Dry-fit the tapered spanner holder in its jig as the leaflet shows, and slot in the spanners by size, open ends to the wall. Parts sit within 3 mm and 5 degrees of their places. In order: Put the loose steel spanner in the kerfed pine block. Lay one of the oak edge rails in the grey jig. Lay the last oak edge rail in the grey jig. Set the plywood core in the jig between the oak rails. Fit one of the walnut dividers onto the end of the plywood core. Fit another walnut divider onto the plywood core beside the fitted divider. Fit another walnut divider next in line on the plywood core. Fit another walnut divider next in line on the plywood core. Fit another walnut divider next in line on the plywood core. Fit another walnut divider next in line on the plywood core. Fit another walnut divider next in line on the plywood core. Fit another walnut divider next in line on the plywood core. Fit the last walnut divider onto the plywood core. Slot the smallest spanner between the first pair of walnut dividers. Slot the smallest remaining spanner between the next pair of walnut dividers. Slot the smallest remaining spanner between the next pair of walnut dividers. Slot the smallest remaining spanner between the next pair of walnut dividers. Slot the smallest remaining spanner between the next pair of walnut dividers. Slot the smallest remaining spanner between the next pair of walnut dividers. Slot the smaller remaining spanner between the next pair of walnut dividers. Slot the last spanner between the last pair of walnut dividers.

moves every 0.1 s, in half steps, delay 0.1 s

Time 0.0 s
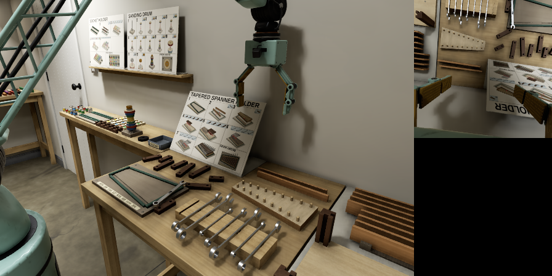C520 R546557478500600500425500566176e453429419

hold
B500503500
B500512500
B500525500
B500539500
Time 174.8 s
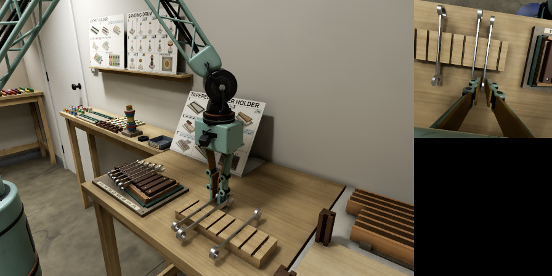C520 R504610421500600500425500566016e429434415

R500500500498500499484
hold
R499500502500500500500
hold
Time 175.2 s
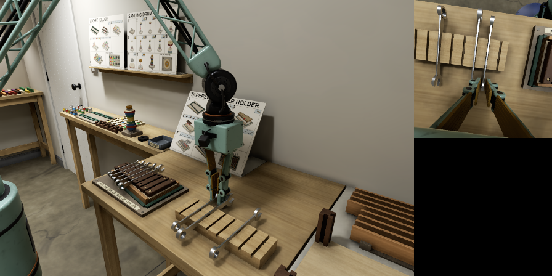C520 R504610421500600499425501566012e429434415

hold
hold
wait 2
R501486498
R498472501
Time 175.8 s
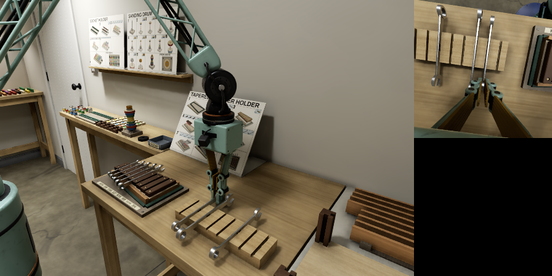C520 R504610421500600499425501566006e429434415

R487448511
R472438527
R447448548497500503500
R426470565
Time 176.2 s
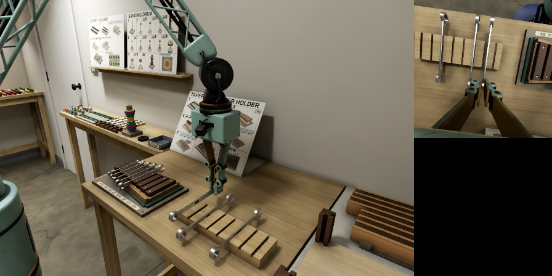C520 R501601423501600500425501566006e422428416

R417490575496500505500
R415496576
R415500576498500506500
R415500576
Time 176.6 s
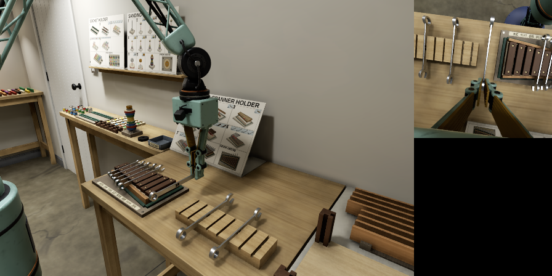C520 R485597438501600497425503566006e410421424

R414500578500500506500
R417502575500500506500
R423506568500500506500
R434514559500500506500
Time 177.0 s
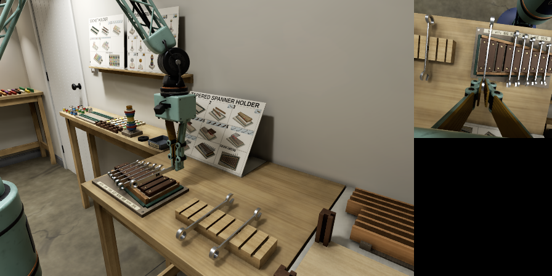C520 R468597453500600495425503566006e401418433

R461524535
R484528512
R500522500
R502512499501500502500
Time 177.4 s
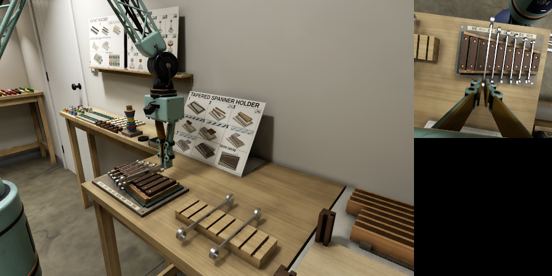C520 R458601461498600494425502566006e400418439

R502504501
hold
hold
hold
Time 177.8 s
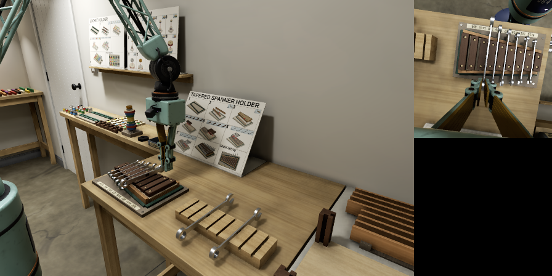C520 R459603461497600495425501566006e402419439

hold
R499502498
R499508498
R500512500
R500512500501500498500
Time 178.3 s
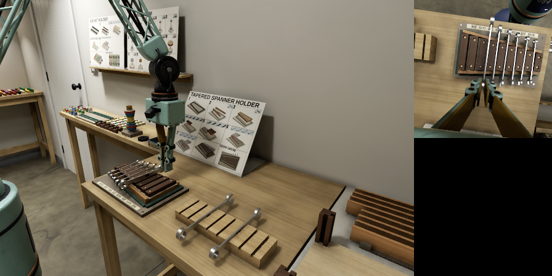C520 R458603461497600495425501566006e402420439

R500510500503500497500
R500508500505500495500
R500506500505500497500
R498502499502500499500
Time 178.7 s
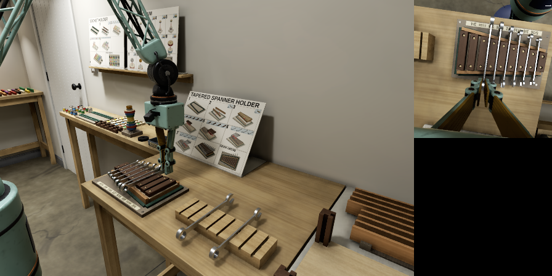C520 R459606461499600497425501566006e403420439

hold
hold
hold
hold
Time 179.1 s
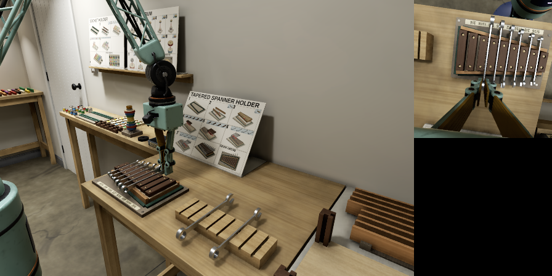C520 R458606461500600498425501566006e403420439

R500500500500500500510
R500500500500500500504
hold
hold
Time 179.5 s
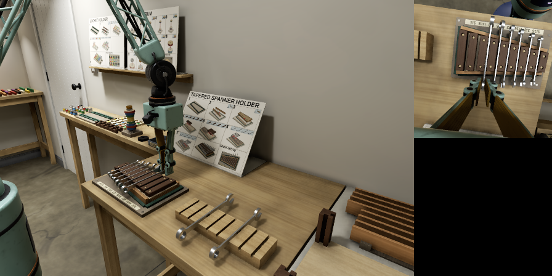C520 R458606461500600499425501566011e403420439

hold
hold
R500472500
R500442500
R501408498
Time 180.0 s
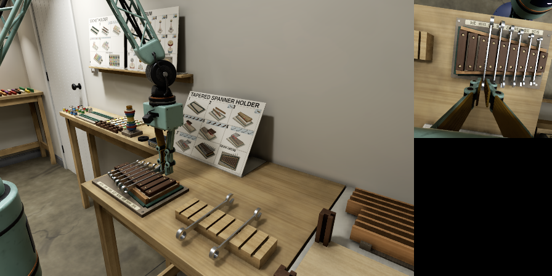C520 R458605461500600498425501566011e402419438

R508402494500500500506
R536422468
R568458442
R589490425
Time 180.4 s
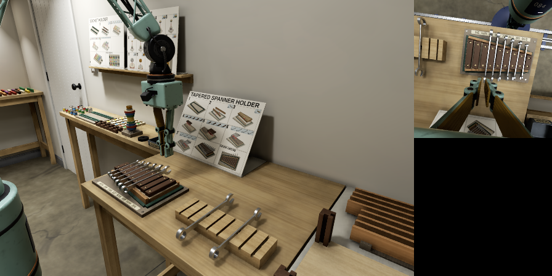C520 R461586459502600499425502566011e389411432

R592496422
R592500422
R592502422499500498500
R590502421
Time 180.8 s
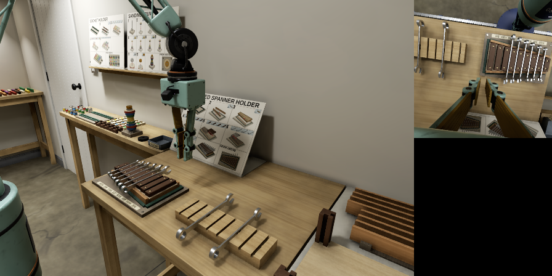C520 R479584444499600500425500566017e399415424

R591502419
R591504419
R593502420
R592502422
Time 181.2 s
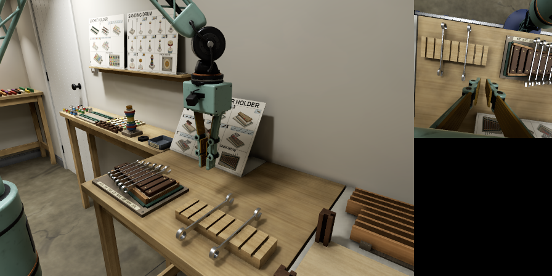C520 R498584428499600501425499566017e411421416

R590504421
R590510421
R590520423
R581540431
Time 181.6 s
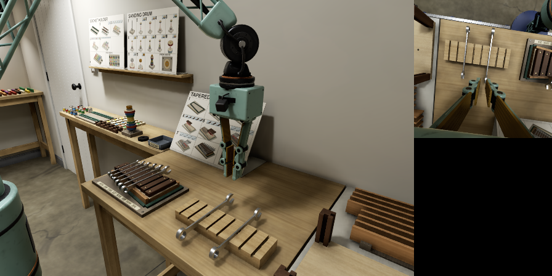C520 R516584412499600500425499566017e423429409

R568558442
R542560462
R519548483
R504526495
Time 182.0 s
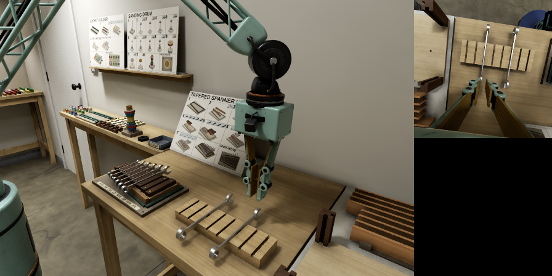C520 R530594400498600500425499566017e436440403

R500510500499500496500
hold
R501500498
hold
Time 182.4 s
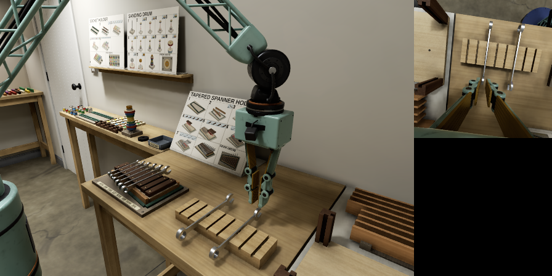C520 R530597400500600500425500566017e437441402

hold
R500514500
R500528500
R500542500499500502500
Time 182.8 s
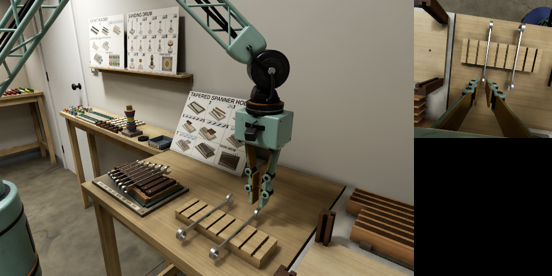C520 R530598400501600500425501566017e437441402

R500546500
R500544500
R498534499
R500518500
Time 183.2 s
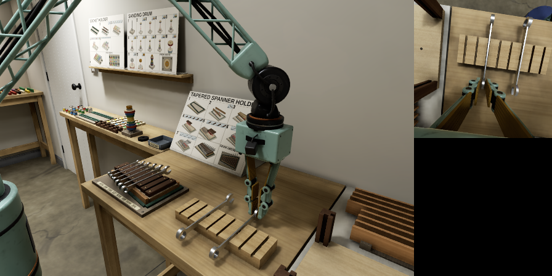C520 R530607400499600500425500566017e441445402

hold
R500500500
R498500499501500498483
R500500500
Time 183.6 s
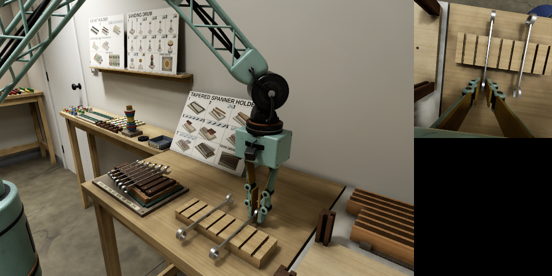C520 R530609400500600500425500566017e442446402

R500500500500500500500
hold
hold
hold
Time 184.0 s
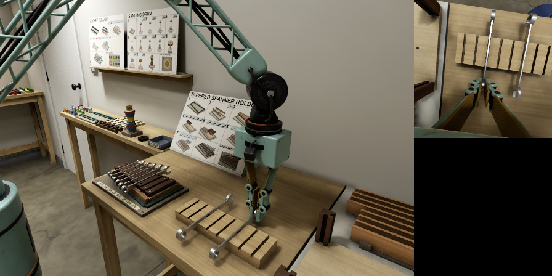C520 R530609400500600500425500566007e442446402

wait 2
R500488500
R500472500
R500442500
R496424505
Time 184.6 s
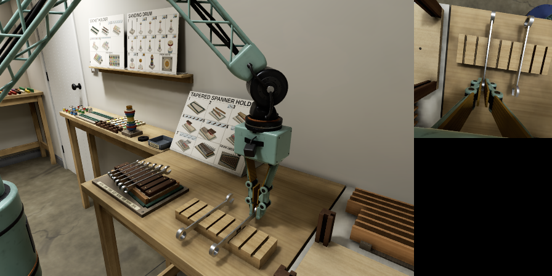C520 R530606400500600500425500566007e441445402

R473428524
R445452547
R426476565497500503500
R418486573
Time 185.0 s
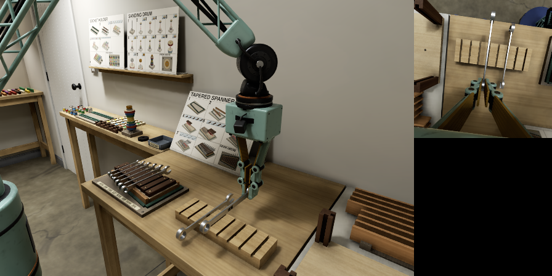C520 R523594406501600500425501566007e432436405

R417496575498500506500
R415500576498500506500
R415500576
R415500574498500506500
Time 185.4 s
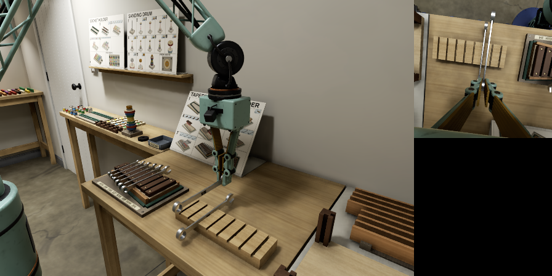C520 R506593421501600498425502566007e421428414

R416498572
R417500575500500506500
R415498574500500506500
R417500577500500506500
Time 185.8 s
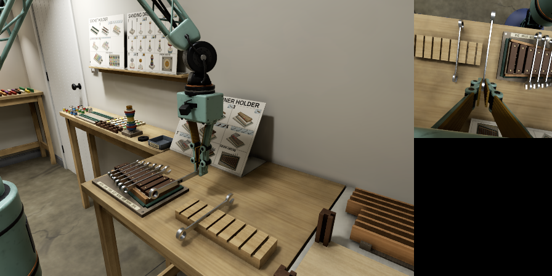C520 R488593436500600496425503566007e411422422

R415504574500500506500
R420512573500500506500
R428524565
R439536554
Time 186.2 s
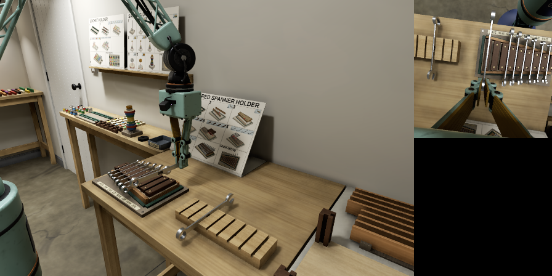C520 R471594452499600495425502566007e403418431

R464538532
R486532513
R498520501
R500512500
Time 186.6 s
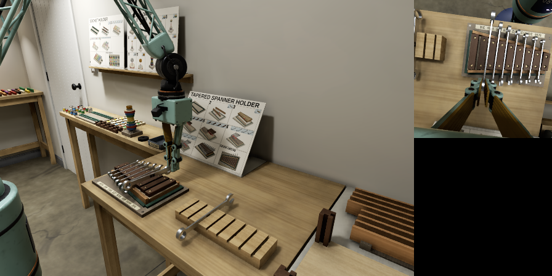C520 R465601457497600496425501566007e404420437

hold
hold
hold
R500502500
R500504500498500501500
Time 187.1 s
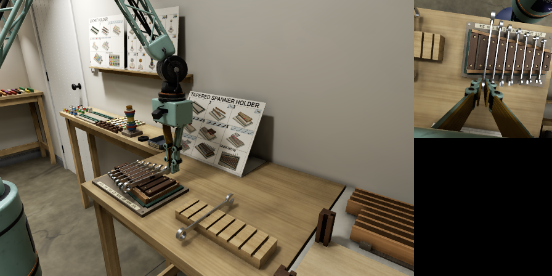C520 R465602457497600496425500566007e405421437

R500508500
R500510500
R500512500501500498500
R500508500504500495500
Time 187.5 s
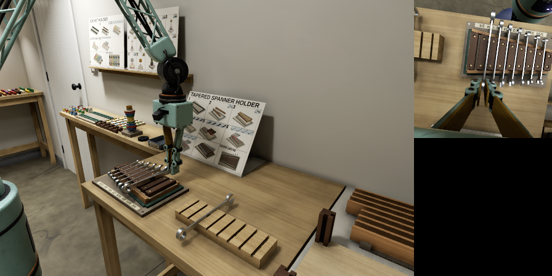C520 R465604457496600495425500566007e407422437

R501506498505500495500
R501504498505500495500
hold
hold
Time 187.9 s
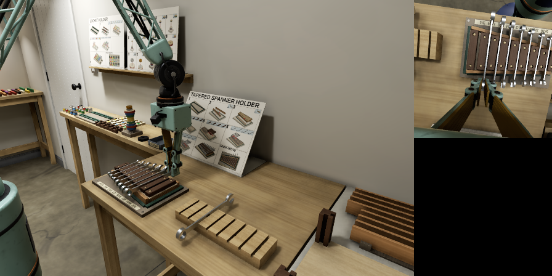C520 R465606457500600499425501566007e406421436

hold
R500500500
R500502500500500500510
R500500500500500500504
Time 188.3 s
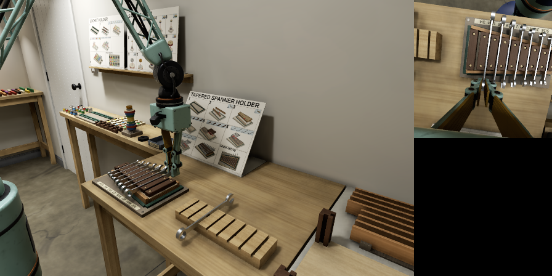C520 R465606457500600499425501566007e406421436

hold
hold
hold
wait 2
R500476500
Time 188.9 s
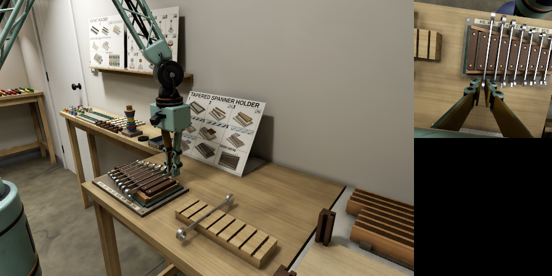C520 R465606457500600499425501566011e406421436

R500448500
R498416499
R503408497500500500506
R527422476
